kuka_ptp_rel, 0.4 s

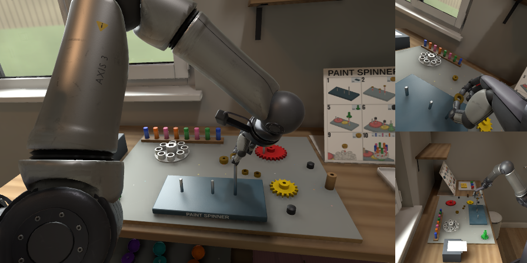R joints 148 12 -80 122 -94 70 87, 287 -452 136, 22 36 -91, 85 -52 0, 7, tips 15 24 91, 15 52 92, 5 37 57, -8 35 50. Torso joints 693. Base. Camera -146 -245 435, 87 -25 -43, -30 -95 -6

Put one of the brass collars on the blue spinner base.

PTP_REL {A1 0.30, A2 2.32, A3 0.68, A4 -0.55, A5 1.27, A6 0.17, A7 -1.65}
GRIP(3.7)
